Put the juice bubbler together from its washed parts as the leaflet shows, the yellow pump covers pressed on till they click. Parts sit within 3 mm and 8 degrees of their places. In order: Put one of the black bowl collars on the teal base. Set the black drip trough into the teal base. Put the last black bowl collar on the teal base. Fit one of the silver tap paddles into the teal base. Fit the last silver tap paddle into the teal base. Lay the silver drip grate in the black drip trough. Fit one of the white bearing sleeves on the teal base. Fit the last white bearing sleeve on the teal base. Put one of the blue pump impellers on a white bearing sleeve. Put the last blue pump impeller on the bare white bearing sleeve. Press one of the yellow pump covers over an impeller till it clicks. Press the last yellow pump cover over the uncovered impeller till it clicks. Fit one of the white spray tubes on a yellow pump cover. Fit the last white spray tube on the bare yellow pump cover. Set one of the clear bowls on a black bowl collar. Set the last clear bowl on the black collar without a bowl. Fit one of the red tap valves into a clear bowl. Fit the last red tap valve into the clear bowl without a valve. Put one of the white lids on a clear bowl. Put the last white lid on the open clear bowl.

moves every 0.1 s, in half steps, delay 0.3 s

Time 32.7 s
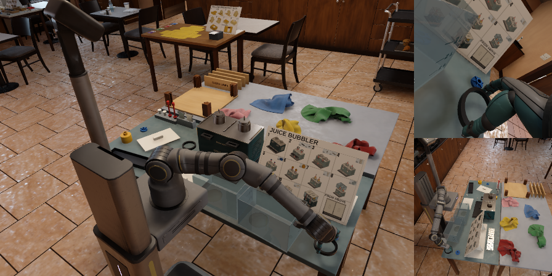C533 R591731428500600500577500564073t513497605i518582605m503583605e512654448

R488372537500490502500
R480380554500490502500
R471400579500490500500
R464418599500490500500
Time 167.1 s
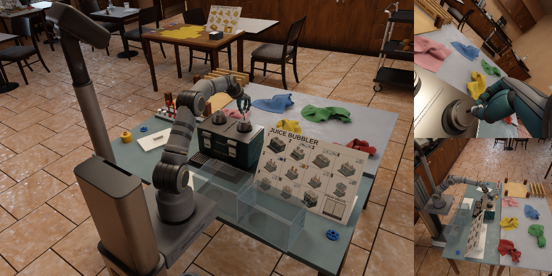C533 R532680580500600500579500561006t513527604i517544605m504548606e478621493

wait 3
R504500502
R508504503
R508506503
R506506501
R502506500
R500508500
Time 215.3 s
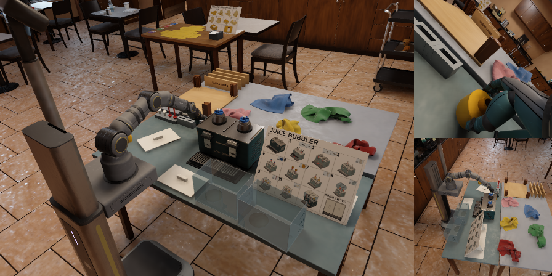C533 R476734639501600500562500578056t512505605i519572606m503573605e425647560

R517364476500524500500e477426471
R519362474500524500500e479434469
R522362470500524500500
R526364467498524500500t505547486
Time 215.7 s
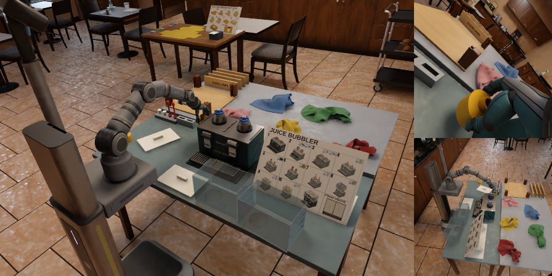C533 R479714635501600500571499571056t512505605i519572606m503573605e421634556

R531370457498522500500
R538376448498522502500
R548392431500524502500
R558408418500524500500
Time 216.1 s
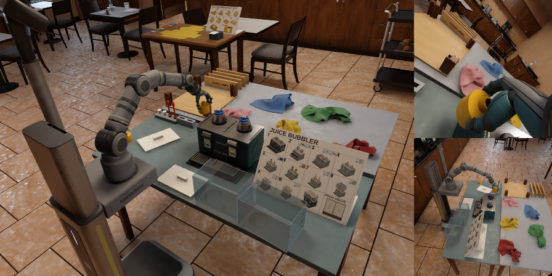C533 R483691630501600500580499560056t512505605i519572606m503573605e418625551

R567434405500524500500
R570458403498522500500
R562484415498518500500
R548500431498514500500
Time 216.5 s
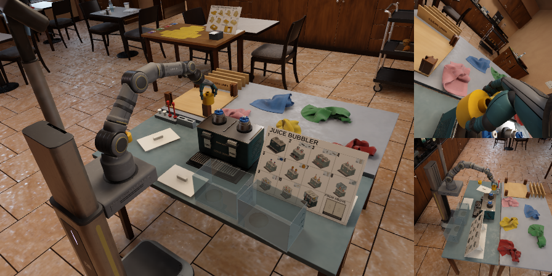C533 R492674617500600500588500548056t512505605i519572606m503573605e418618544

R531512455500510500500
R519518472500506500500t506548485
R510516487
R505514493
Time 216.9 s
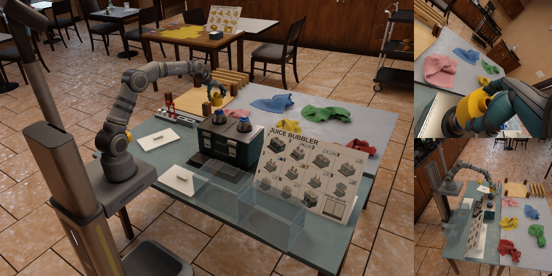C533 R501673604500600499592500540056t512505605i519572606m503573605e420616540

hold
hold
hold
hold
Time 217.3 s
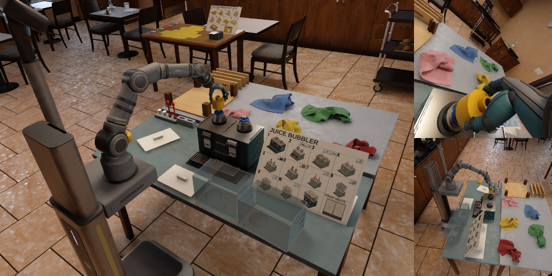C533 R502675602500600499592500539055t515505605i519572606m503573605e420616540

hold
Rt502548485
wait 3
R502518500
R502536500498500502500
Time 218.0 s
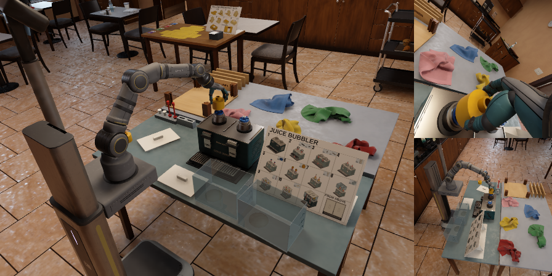C533 R502675602500600499592500539055t514505605i519572606m503573605e420616540

R502554500
R502560500
R502552500
R500542498
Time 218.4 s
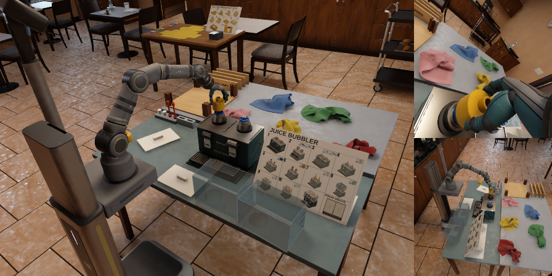C533 R503679602500600499592501539055t514505605i519572606m503573605e421617541

R500532498
R500530498
R500534498
R500536498i498469493m501483496
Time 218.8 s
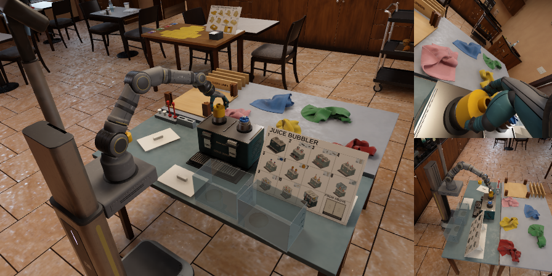C533 R503687603500600498592501539055t514504605i519572606m503573605e422619542

hold
hold
hold
R500522498
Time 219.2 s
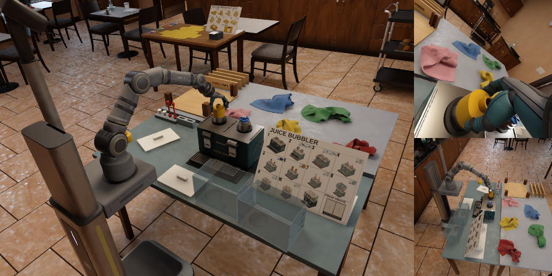C533 R503687603501600500592499539056t514504605i518572605m503572605e422619542

R500512498
R500504498
R500498498
R500494498
R500492498
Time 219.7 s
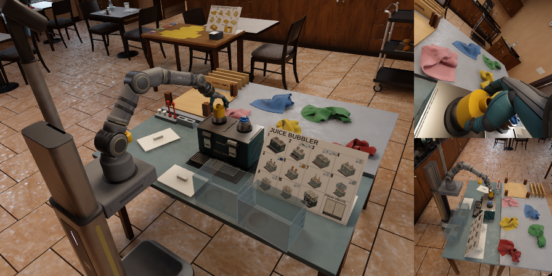C533 R503687603501600499592500539056t514504605i518572605m503572604e422619542

hold
hold
R500496498
R500500498t502538492i499477496m500487498
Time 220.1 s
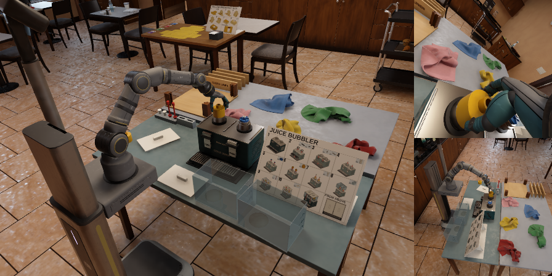C533 R503687603500600498592501539056t514504605i518572605m503572605e422619542

Rt500513500i500492500m500496500
Rt500499500i500501500m500501500
Rt500499500i500501500
Rt500499500i500502500m500502500
Rt500499500i500502500m500502500
R500502498t500495499i500505500m500505500
Rt499491499i499512499m500511500
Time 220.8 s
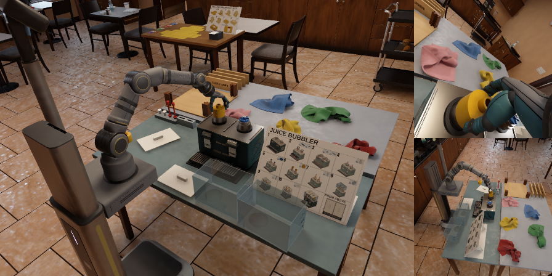C533 R503687603500600498592501539061t514501605i518574605m503574605e422619542

Rt499494500i500510500m501509501
Rt499498500i500504500m501504500
Ri500498500
Rt500502500m500498500
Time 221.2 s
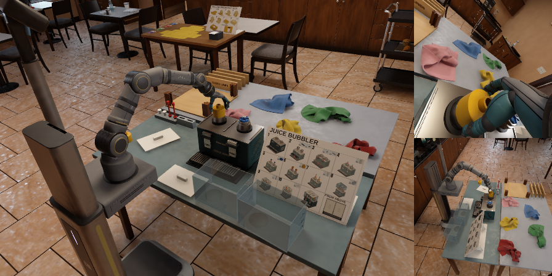C533 R503687602500600498592501539078t513494604i518585605m503584605e422619542

Ri500499500
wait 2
R500482500
R498460500
R488432503m500501500
R469416506
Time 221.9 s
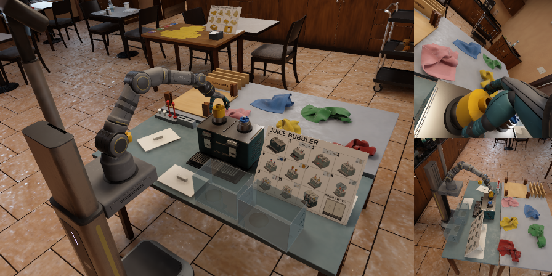C533 R503687602500600498592501539074t513496604i518583605m504583605e422619542

R432426516
R399450524
R376488528
R370516529
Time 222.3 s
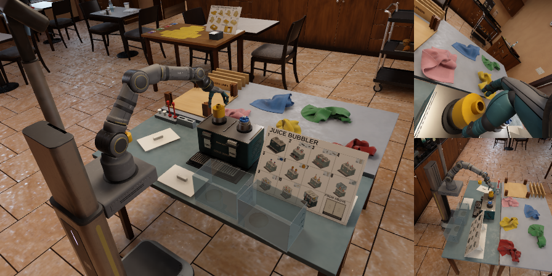C533 R500676603500600498592501539075t513496604i518583605m504583605e418615539

R372538527
R374548530
R374554530
R374554528
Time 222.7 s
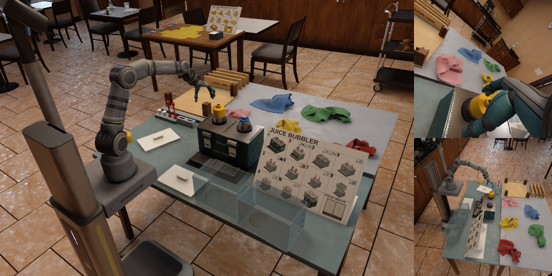C533 R479674608500600498592501539075t513496604i518583605m504583605e406609537

R374556528500500500500
R376556528
R376556528
R376556528
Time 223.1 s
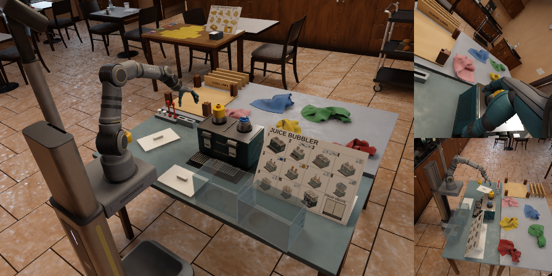C533 R457683613500600498592501539075t513496604i518583605m504583605e398608537

R376554528
R376554530502500500500
R376554528
R376556528
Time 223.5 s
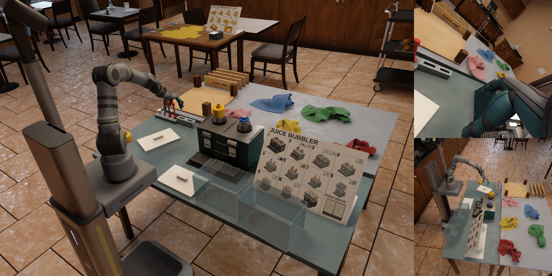C533 R436693617500600499592500539075t513496604i518583605m504583605e390609540

R376554528
R376556528
R376554528
R376556528
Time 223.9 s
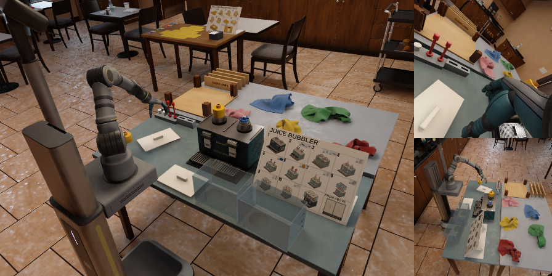C533 R414702622500600499592500539075t513496604i518583605m504583605e382614545

R376554528
R378556528
R380556526
R388556525
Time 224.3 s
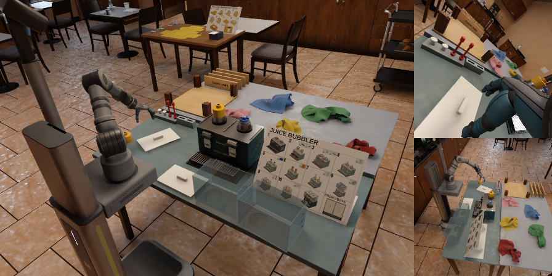C533 R393712627500600499592500538075t513496604i518583605m504583605e372622550

R407550521
R428544516
R452532511
R467524506
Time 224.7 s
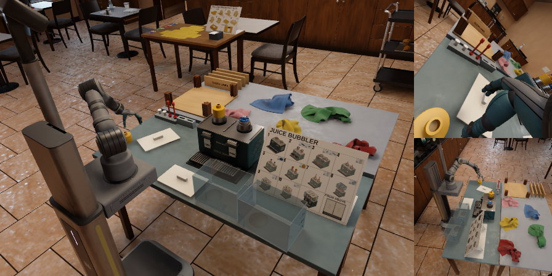C533 R372721632500600499592500538075t513496604i518583605m504583605e364634555

R481516504502500500500
R490510503
hold
R500500502
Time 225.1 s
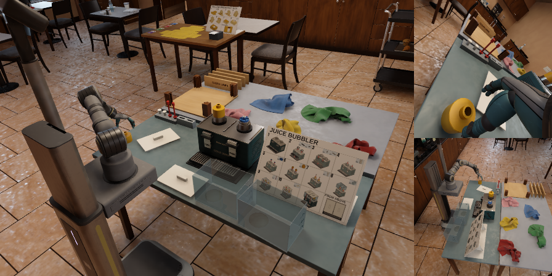C533 R364727634500600499592500539075t513496604i518583605m504583605e362641557

hold
hold
hold
hold
hold
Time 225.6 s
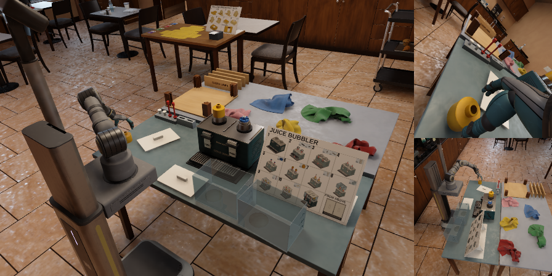C533 R362728634500600500592500539075t513496604i518583605m504583605e361642557

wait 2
R502514498
R502528496502500502500
R502544496
R502546498
R500540500
R502532500
R502522500
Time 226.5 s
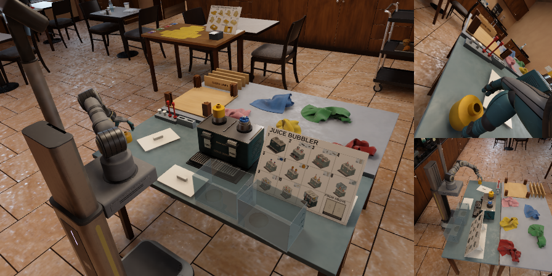C533 R362733634500600501592500539075t513496604i518583605m504583605e360645558

R502514500
hold
hold
hold
